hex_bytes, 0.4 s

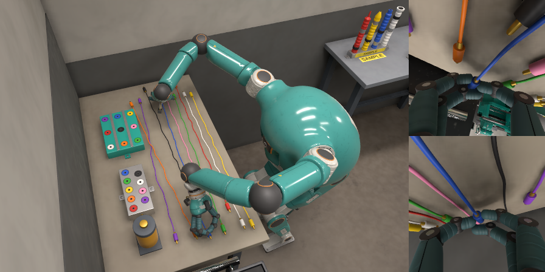R -205 1134 1212, -13 75 65, -99 -15 -3, 0, tips 0 -10 131, 12 15 132, -12 -1 126. L 23 1136 513, 27 76 -59, 72 24 65, 0, tips 0 9 128, 12 -14 131, -12 1 125. Base. Camera 1162, 0 76 65, 100 0 0

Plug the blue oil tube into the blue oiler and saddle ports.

7B799962988FB82A65FFF8008008008008008008008008009A06F74AB6B6BB06F0FFF80088688380079F8528007A5848800800800
